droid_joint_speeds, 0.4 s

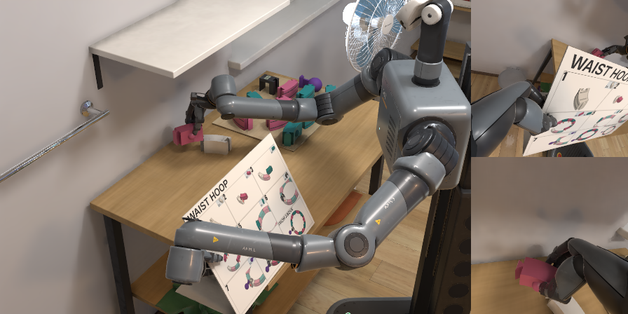R joints 27 32 -14 88 2 -88 92, 672 -378 97, 30 13 -94, 34 -94 -3, 32, tips 17 23 123, 26 71 125, 6 71 124, -14 68 121. L joints 45 48 -15 60 97 -104 13, 581 301 148, -67 -55 -50, -74 44 51, 0, tips 17 -39 124, 24 -52 125, 6 -53 124, -13 -53 121. Torso joints 614. Camera 510 1409 1205, 1 -82 -57, -100 0 -2

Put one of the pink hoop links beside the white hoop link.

[-0.02, -0.01, -0.01, -0.03, -0.02, 0.04, 0.01, 0.83, 0.000, 0.000, 0.000, 0.000, 0.000, 0.000, 0.000, 0.000, 0.000, 0.000, 0.000, 0.000, 0.00, 0.00, 0.00, 0.00, 0.00, 0.00, 0.00, 1.00, 0.000, 0.000, 0.000, 0.000, 0.000, 0.000, 0.000, 0.000, 0.000, 0.000, 0.000, 0.000, 0.000]
